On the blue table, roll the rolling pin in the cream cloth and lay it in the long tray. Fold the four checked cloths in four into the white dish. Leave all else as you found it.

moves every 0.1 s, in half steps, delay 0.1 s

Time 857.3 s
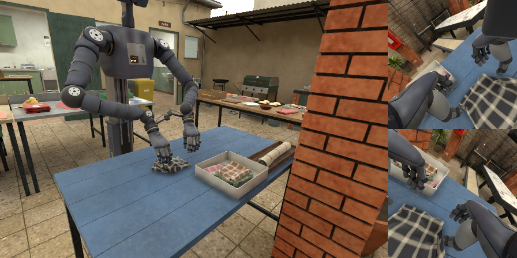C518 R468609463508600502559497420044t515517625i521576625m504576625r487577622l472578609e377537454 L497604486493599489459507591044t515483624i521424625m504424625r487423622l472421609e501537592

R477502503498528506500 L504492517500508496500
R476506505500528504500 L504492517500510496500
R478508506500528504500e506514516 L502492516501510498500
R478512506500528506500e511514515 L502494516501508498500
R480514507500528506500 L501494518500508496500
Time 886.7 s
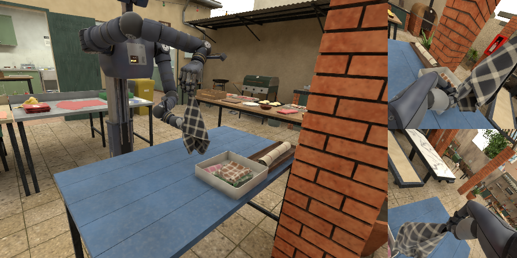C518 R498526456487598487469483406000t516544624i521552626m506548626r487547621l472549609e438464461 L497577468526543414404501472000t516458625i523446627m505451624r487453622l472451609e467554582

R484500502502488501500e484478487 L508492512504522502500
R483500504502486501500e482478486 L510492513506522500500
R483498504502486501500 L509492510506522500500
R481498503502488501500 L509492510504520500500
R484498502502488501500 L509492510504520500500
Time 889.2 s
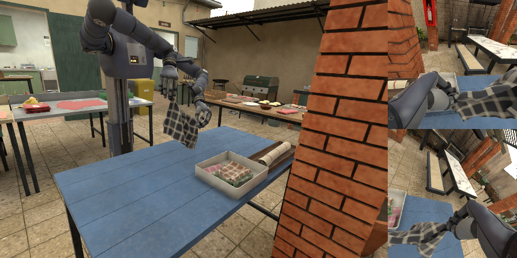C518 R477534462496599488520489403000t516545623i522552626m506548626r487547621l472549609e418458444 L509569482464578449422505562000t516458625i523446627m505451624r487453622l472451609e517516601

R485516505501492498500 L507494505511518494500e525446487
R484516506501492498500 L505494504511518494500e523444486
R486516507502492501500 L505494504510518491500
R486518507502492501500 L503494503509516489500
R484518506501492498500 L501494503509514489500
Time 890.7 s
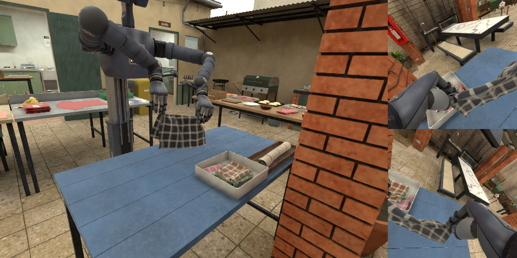C518 R465553467500600491538492408000t515547623i522552626m505546624r487547621l472549609e413468439 L510565487485597483456508590000t516458625i523446627m505451624r487453622l472451609e524490589

R486530507503494499500 L494496504507512483500
R486532507501494498500 L494496504507512483500
R486532507501494498500 L494496504509514484500
R486530507503494499500 L494496504508514486500
R489526506503496499500 L495496502505510487500
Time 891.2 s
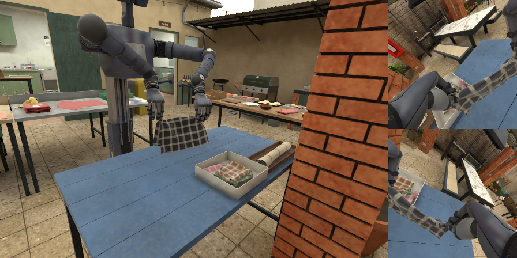C518 R462561469502600493542493410000t515547623i522552626m505546624r487547621l472549609e412474438 L509565488497600491468508594000t516458625i523446627m505451624r487453622l472451609e524485586

R490522504501496498500e490526493 L494500504505508489500
R495514502e488524493 L497498503505506493500
R496508500e491520496
R497504501e492512494
hold
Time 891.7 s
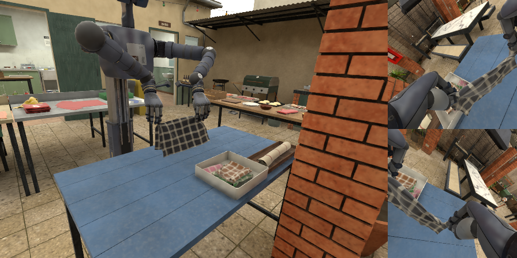C518 R460564470503600494544493410000t515547623i522552626m505546624r487547621l472549609e409480437 L509564488502600494472506596000t516458625i523446627m505451624r487453622l472451609e524484585

hold
hold
hold
L498500499
hold
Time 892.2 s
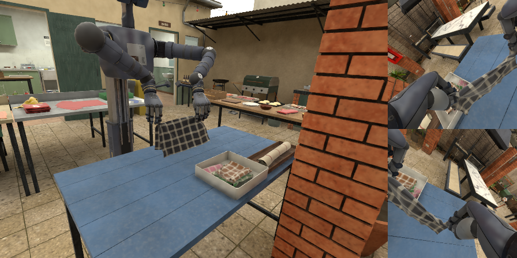C518 R461564470503600493544493410000t515547623i522552626m505546624r487547621l472549609e409480437 L509564488502600494472506596000t516458625i523446627m505451624r487453622l472451609e524484585

hold
hold
hold
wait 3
R497500503 L498502504501502498500
R495502507 L495502507
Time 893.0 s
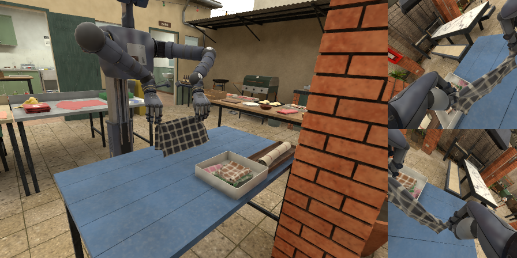C518 R461564470503600493544493410000t515547623i522552626m505546624r487547621l472549609e409480437 L509564488502600494472506596000t516458625i523446627m505451624r487453622l472451609e524484585

R490506513 L489506511500502500500
R483510519502502501500 L485508515e501500507
R478512527502504501500 L480512522500502500500e502504512
R473514532502504501500 L476514525502504501500
R473516534502504501500 L473516528502504501500
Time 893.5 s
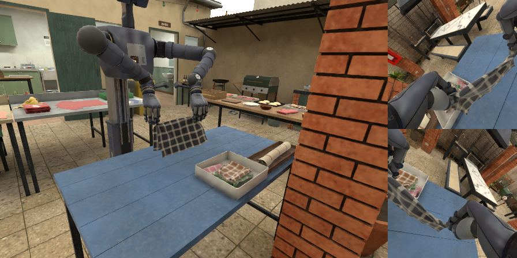C518 R456567475502600494542494410000t515547623i522552626m505546624r487547621l472549609e412484438 L505567493502600494474506596000t516458625i523446627m505451624r487453622l472451609e525486587

R473516534500504500500 L475516528502504501500
R473516534500504500500e520528515 L473516528502506501500
R473516534502504501500e520524515 L473516528
R473514534502504501500e517528516 L474514526502504501500
R470514535502504501500e515530515 L474514526502504501500
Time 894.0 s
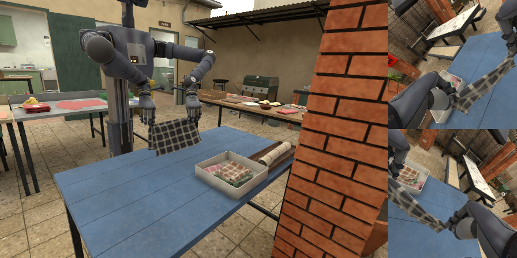C518 R449571484502600495539495408000t515547623i522552626m505546624r487547621l472549609e417492442 L497571500501600496478505597000t516458625i523446627m505451624r487453622l472451609e525489592

R473516534502504501500 L474516526502504501500
R473516534502504501500 L473516528502504501500
R473516534502506501500 L473516528502504501500
R473516534 L476516527500504500500
R471516533502504501500e513536525 L474516526500506500500
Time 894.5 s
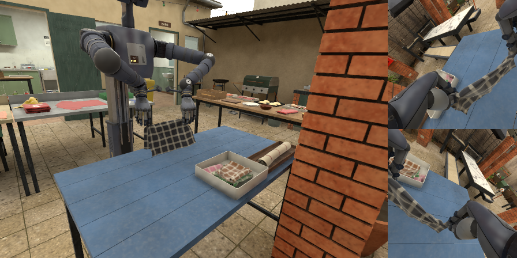C518 R441575494501600497535497406000t515547623i522552626m505546624r487547621l472549609e420502447 L490576508500600497482503598000t516458625i523446627m505451624r487453622l472451609e524494596

R471516533502504501500e513534525 L473514528502506501500
R473516534502504501500e511538526 L475516528502504501500
R473514534502504501500e508538527 L474514526502504501500
R477512529500504500500e510530524 L477512523
R482510521500504500500e512518523 L482510516502502501500
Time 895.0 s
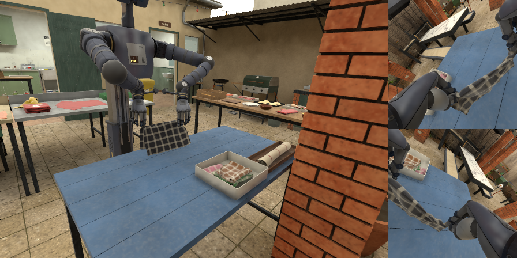C518 R433580504501600498531498405000t515547623i522552626m505546624r487547621l472549609e423512454 L483580516500600498486502599000t516458625i523446627m505450624r487453622l472451609e524498600

R487508514e511510515 L489508511
R492504508e507504509 L493504506500502500500
R497502503e505500504 L497502503
hold
hold
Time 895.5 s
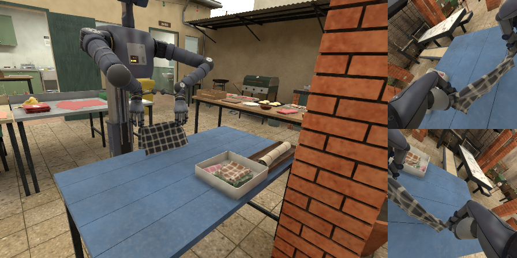C518 R431581506500600498530498405000t515547623i522552626m505546624r487547621l472549609e425513456 L481581517500600498487501599000t516458625i523446627m505450624r487453622l472451609e523499600

hold
R501502498 L502500496
R503504493 L503504493
R504510484 L504510484
R505514478 L505514478
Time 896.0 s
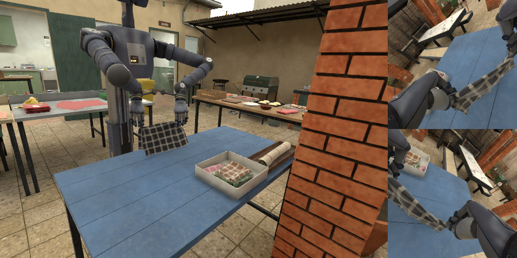C518 R432582505500600498530498405000t515547623i522552626m505546624r487547621l472549609e424512455 L482582516500600498487502599000t516458625i523446627m505450624r487453622l472451609e523500599

R505518472e474498478 L506518470
R509522465e461506475 L509522465
R508524460498502499500e456508471 L508524460498500499500e494512463
R508524460e453508473 L510524461e493512465
R507524462e452508475 L509522463e493512466
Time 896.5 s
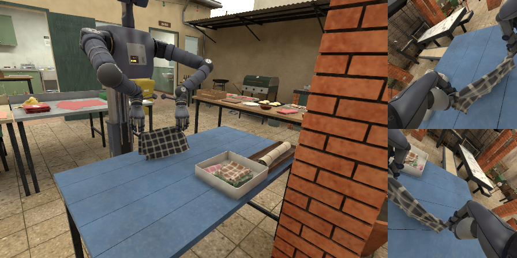C518 R434588495500600497530497404000t515547623i522553626m505546624r487547621l472549609e414513448 L484588506500600498487502599000t516458625i523446627m505450624r487453622l472451609e522502590

R507522462e454508476 L509522463498500499500e488512467
R508522460e452508480 L510522461
R510522461498500499500e453508482 L508522460
R510522461e456508486 L508522460498500499500
R507522462e460506487 L509522463
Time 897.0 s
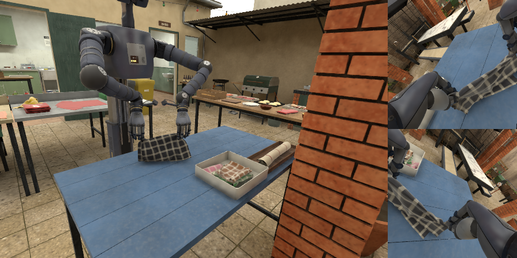C518 R436594485500600497530497405000t515547623i522553626m505546624r487547621l472549609e401515443 L486594496500600497487503599000t516458625i523446627m505450624r487453622l472451609e518506580

R507524462498500499500e470502489 L509524463
R509524463 L507524462498500499500
R509524463499500497500e474502494 L507524462
R509524463e467508495 L509524463
R507526464 L509526465
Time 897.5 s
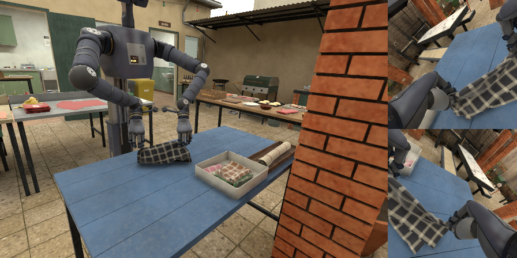C518 R439601475501600496530496405000t515547623i522553626m505546624r487547621l472549609e393516441 L489601485500600496487504599000t516458625i523446627m505450624r487453622l472451609e514510571

R507528464 L507528464498498499500
R507528464 L509528465
R509528465 L508528466
R510530467 L508530466
R507530468 L508530466
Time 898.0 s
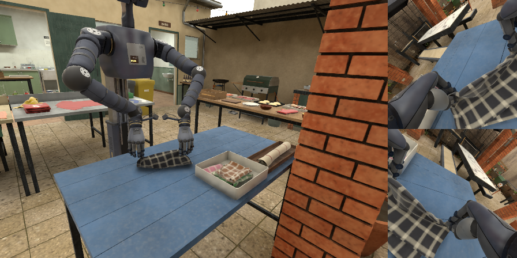C518 R441609464501600496530496405000t515547623i522553626m505546624r487547621l472549609e390516440 L490609475500600496487504599000t516458625i523446627m505451624r487453622l472451609e506514562

R507530468 L507532468
R507532468498500499500 L507532468
R508534471e508506506 L507532468e458522465
R507532473 L507534473e453524467
R506528474 L506530476e454520470
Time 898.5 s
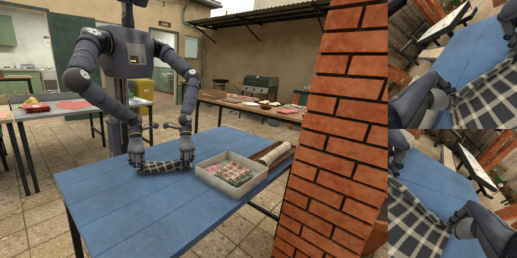C518 R443618456502600495530495405000t515547623i522552626m505546624r487547621l472549609e391518441 L492618466500600496487504599000t516458625i523446627m505451624r487453622l472451609e495520552

R504522480 L504522480e460514472
R500514489 L504514486e471510481
R500508494 L503508493e481506488
Le490504493
Lt504463479i496526488m500509495
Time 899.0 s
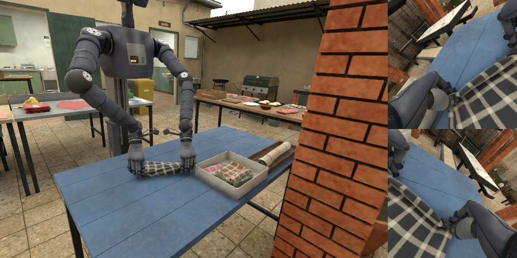C518 R443623452502600495530495405000t515547623i522553626m505546624r487547621l472549609e392519442 L493623462501600495486505599000t516458625i523446627m505450624r487453622l473451609e488522547

Lt504464481i496525489m500508496
L500500500t502471486i497521491m499506497
R500500500 Lt501479492i498516494m499504499
hold
hold
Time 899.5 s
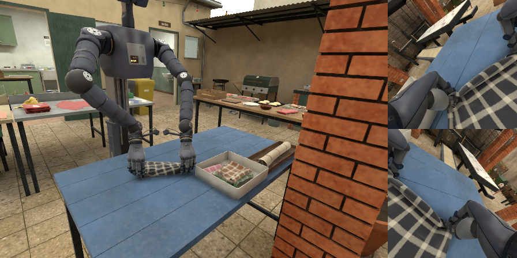C518 R443623452502600495530495405000t515547623i522553626m505546624r487547621l472549609e392519442 L493623462501600495486505599000t516458625i523446627m504451624r487453622l473451609e488522547

hold
Rt505533480i497477489 Lm501505498
Rt504527485i497479490m499494496r500503501l500503501 L498500499t501478491i495517493
Rt502505496i499495497m499506500r500512501l498510502 L494500498t501477490
R500498500t501483501i499512499m500518502r498523502l499520501 L486500496t501476490e498510506
Rt501475503i499516500m501523502r500516500l500517500 L483500495i499519493e497514507
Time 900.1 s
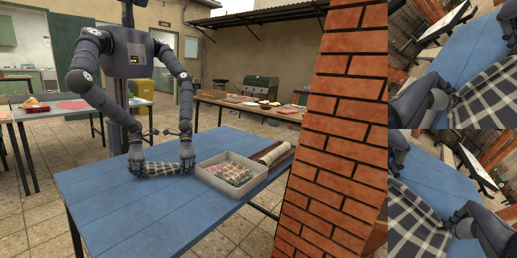C518 R443623452502600495530495405000t514548621i522554626m503548624r487555622l471556610e392519442 L493623462501600495486505599000t515458625i520445627m504451625r487453622l473451609e488523548

R500498500t501471503i498517498m500519502r501508499l501510499 L486500496t502475489i499520492m500505497e496510505
Rt500486501i499509499m500509500r501505499l502506499 L493500497t501474489e497508503
Rt500497500i500502500 Lt501473488i492516493m501506496e498504504
Rr500503500 L500500500
Rl500501500 Lt502473488i492517493m501507497
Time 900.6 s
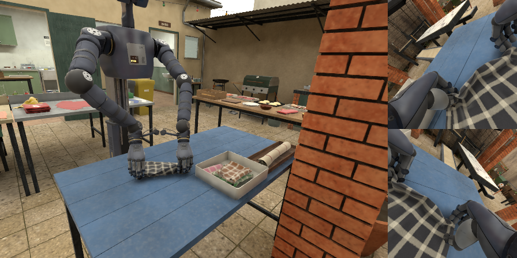C518 R443622451502600495530495405033t515522624i521571625m504570626r487571622l473572609e391519442 L490623461501600495486505599000t516457625i528449626m504450625r487453622l473451609e487525549

Lt502472487
Lt503472487i493518492m501508496
Lt506471486i497521491
Lt506470486
Lt505470485m501510495
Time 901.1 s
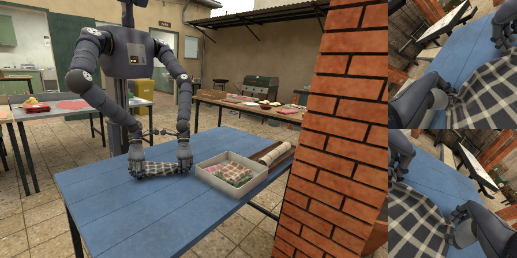C518 R443622451502600495530495405032t515523624i521571626m504570626r487571622l473573609e391519442 L490623461501600495486505599000t513456625i523447626m504448626r487453622l473451609e487525549

R500498500 Lt506468484i496522490m501511494
R501492498
R502486496 Lt506467483
R500476494 Li496523489
R501466492 Lt506466482m500512494
R500462494 Lt506465482i496524489
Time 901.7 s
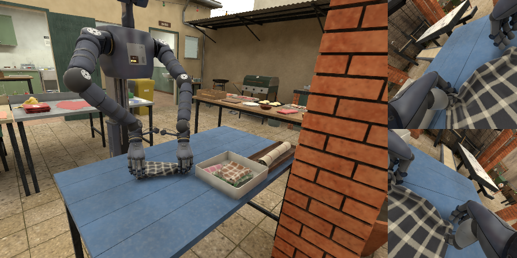C518 R444617450502600495530495405032t515523624i521571626m504570626r487571622l473573609e390516440 L490623461501600495487505599000t513456624i523447626m503448626r487453622l473451609e487525549

R498466499 Lt507465481
R495480513496502500500e505494498 Lt507464480i496525488
R489496530492504499500e513512510 Li496526488m504512494
R483504551490504498500e514528519 Lt508463479
R475506563490504498500e502544525 Lt507462478i496526487
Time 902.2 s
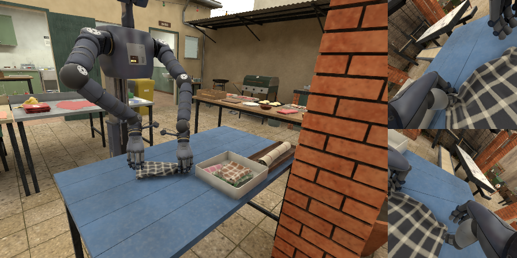C518 R442613454502600491528491404032t515523624i521571626m504570626r487571622l473573609e390517441 L490623461501600495486505599000t513456625i523447626m503448626r487453622l473451609e487524548

R475508563491504496500e494554530 Lt507461478i495526487m501513493
R478510556491504496500 Lt507461477
R487516536493502497500 Lt507461477i495527487
R494522515494502500500
R498530504
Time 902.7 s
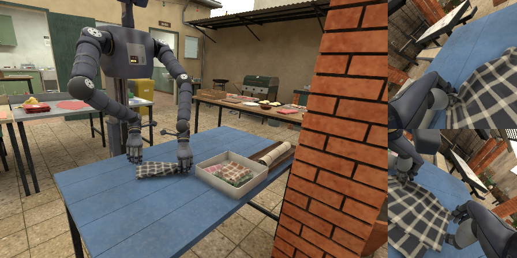C518 R437616467504598483525482405032t515523624i521571626m504570626r487571622l473573609e391528448 L490623461501600495487505599000t512456624i523447626m501448626r487453622l473451609e487525549

R499534502
R499526502
R500514500
R500506500
hold
